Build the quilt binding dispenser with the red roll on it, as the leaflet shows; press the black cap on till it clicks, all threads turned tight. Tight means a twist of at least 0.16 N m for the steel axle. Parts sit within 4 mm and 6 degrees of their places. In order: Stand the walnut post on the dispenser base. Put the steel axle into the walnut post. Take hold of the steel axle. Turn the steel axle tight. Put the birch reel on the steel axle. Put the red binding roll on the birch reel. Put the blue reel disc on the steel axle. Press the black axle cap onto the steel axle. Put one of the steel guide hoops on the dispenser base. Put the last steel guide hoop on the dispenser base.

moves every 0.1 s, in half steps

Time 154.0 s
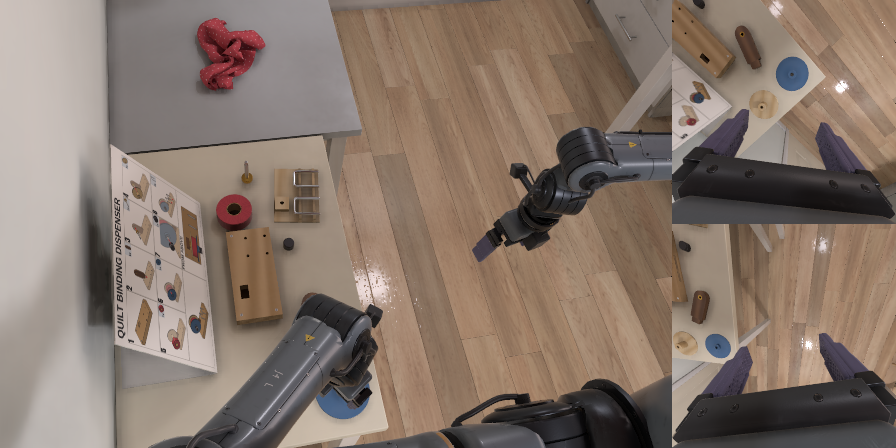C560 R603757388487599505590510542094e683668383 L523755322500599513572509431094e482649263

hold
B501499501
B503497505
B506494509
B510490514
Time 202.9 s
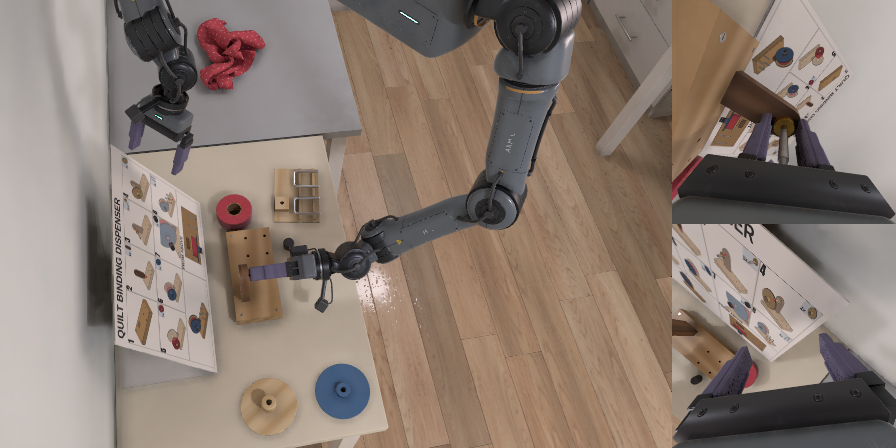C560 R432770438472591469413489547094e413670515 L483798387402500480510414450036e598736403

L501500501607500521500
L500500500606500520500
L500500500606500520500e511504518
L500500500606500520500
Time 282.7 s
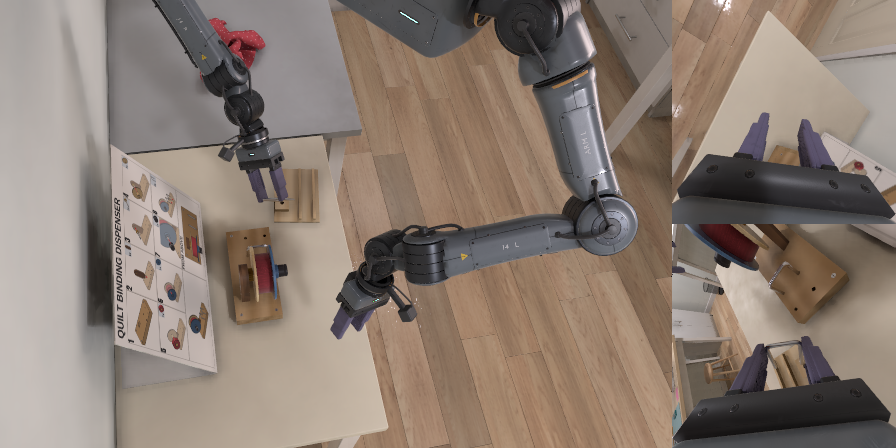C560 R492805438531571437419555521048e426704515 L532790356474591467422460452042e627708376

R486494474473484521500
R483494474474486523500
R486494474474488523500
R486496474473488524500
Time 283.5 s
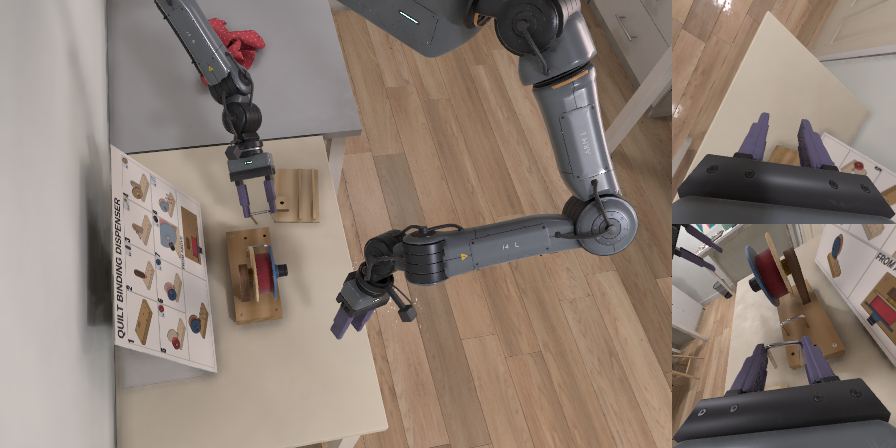C560 R486803426522552418403521487048e430710513 L532790356474591467422460452042e627708376

R485498475476492527500
R487500478480494525500
R492502482485496519500
R492504488488498513500
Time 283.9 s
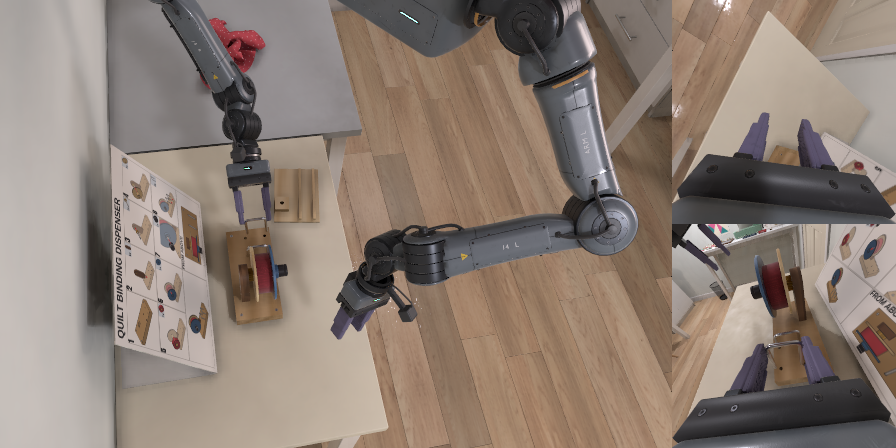C560 R483803421518544412402503481048e434714512 L532790356474591467422460452042e627708376

R495504493493498507500
hold
hold
hold
R499510501
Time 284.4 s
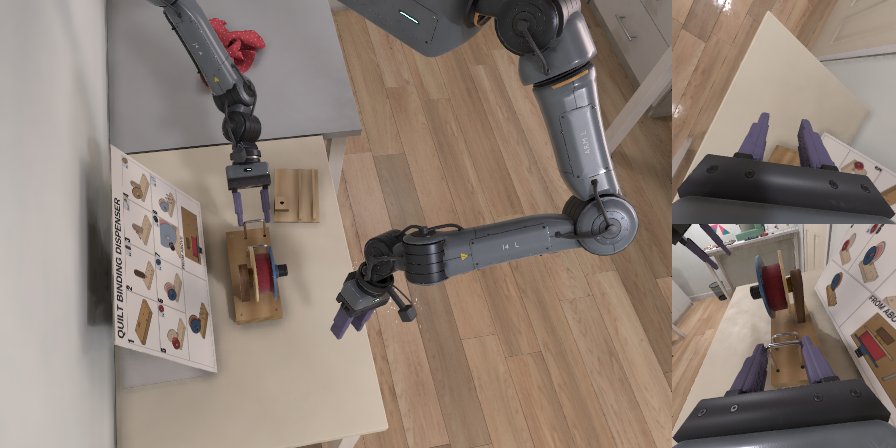C560 R483804421518542411402500480048e435715511 L532790356474591467422460452042e627708376

R499520501501502501500
R500522500
R501518499
R500510500
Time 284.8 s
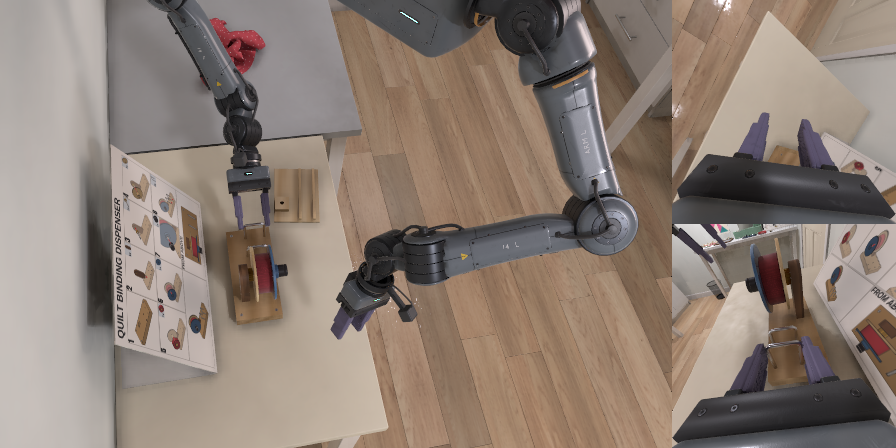C560 R483808421517543411402500481048e437718511 L532790356474591467422460452042e627708376

hold
hold
R500512500
R500522500
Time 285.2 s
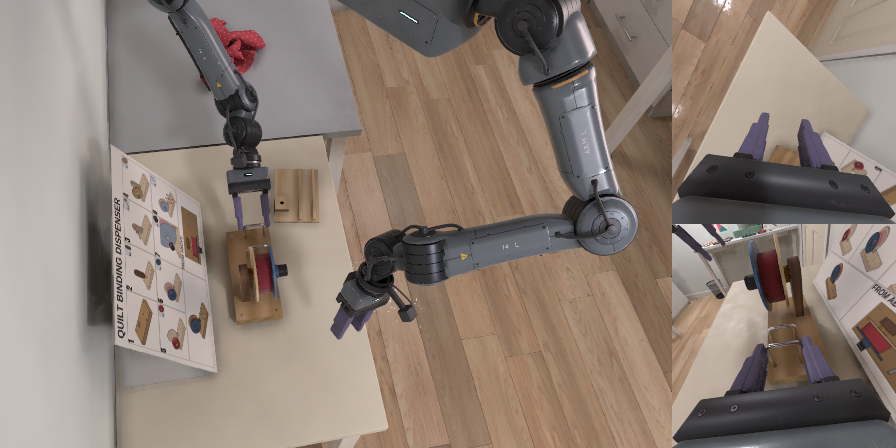C560 R483809421517543411402500481048e438718510 L532790356474591467422460452042e627708376

R501524501
R501518501
R499512501
hold
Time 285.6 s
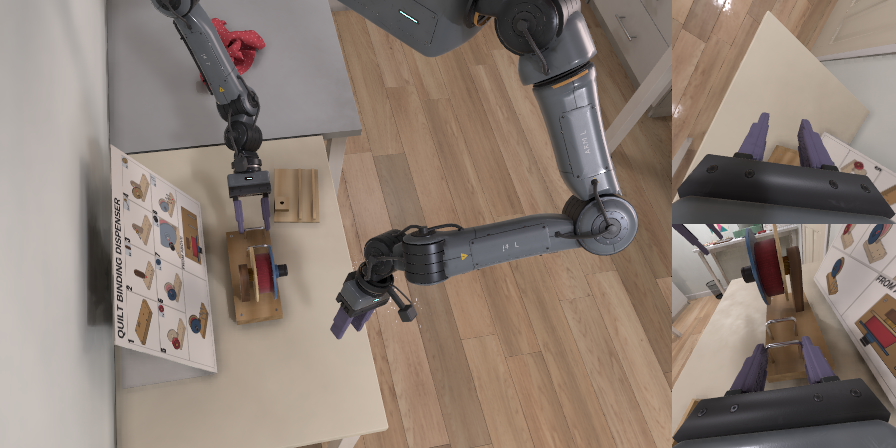C560 R483812421517542411402500481048e440721510 L532790356474591467422460452042e627708376

hold
R500508500503500500514
hold
hold
hold
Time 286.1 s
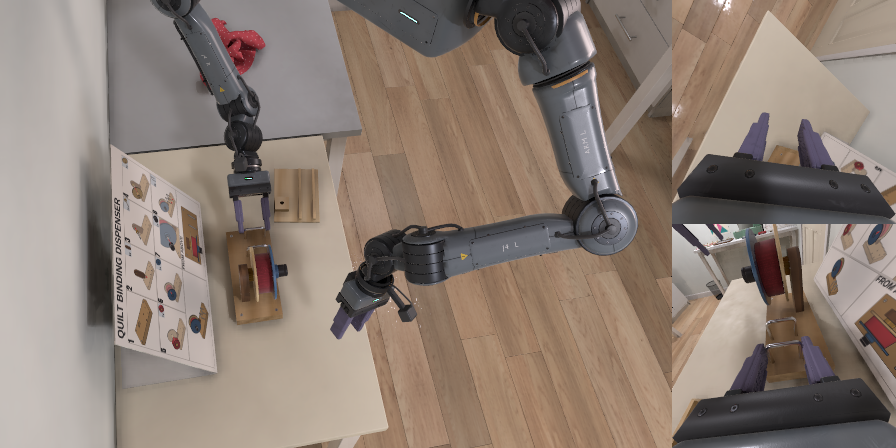C560 R483812421517542411402499481048e440721510 L532790356474591467422460452042e627708376

hold
R501500499
hold
hold
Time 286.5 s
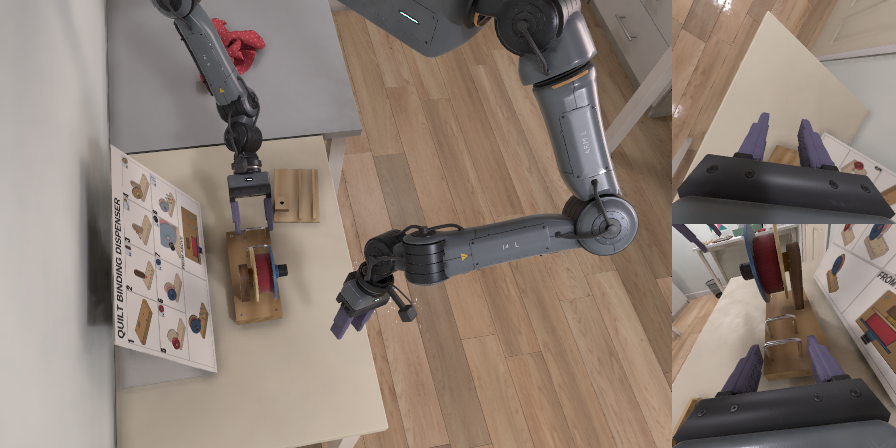C560 R483813421517543411402500481062e440721510 L532790356474591467422460452042e628708376

R497478516
R493456532499500499500
R488438546
R490426553e454448545
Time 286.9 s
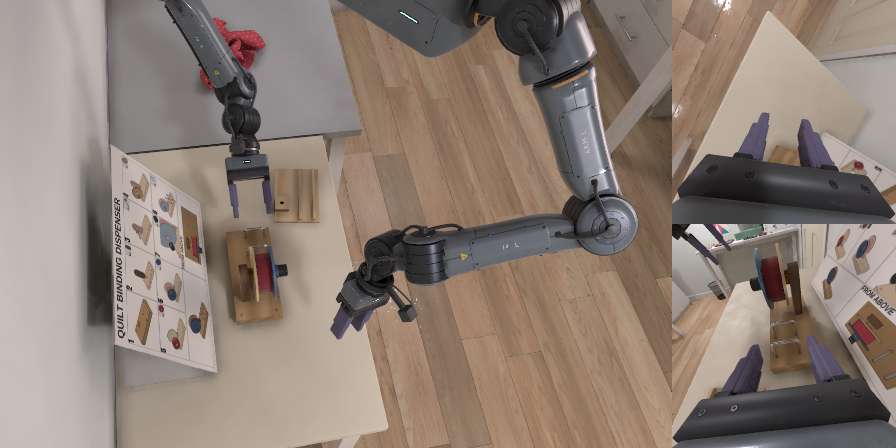C560 R482803429517543411402500481062e435715516 L532790356474591467422460452042e627708376

R490420553e459444557
R491424549e471448568
R493440537
R496458523
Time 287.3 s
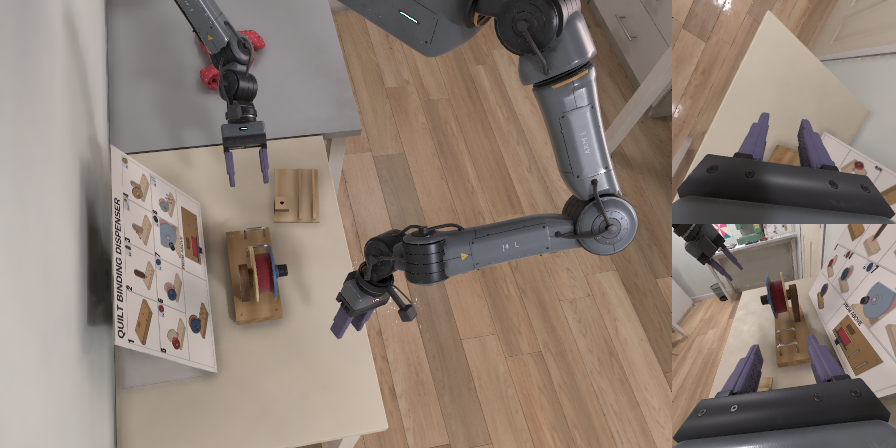C560 R480788438517543411402500482062e427704528 L532790356474591467422460452042e628708376

R499480510
R500494503
hold
hold
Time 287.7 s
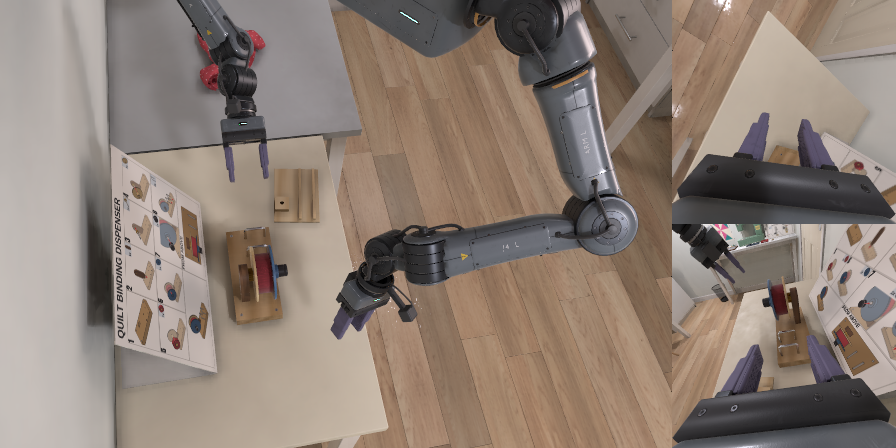C560 R480786439517542411402500481062e426702530 L532790356474591467422460452042e628708376

hold
hold
hold
hold
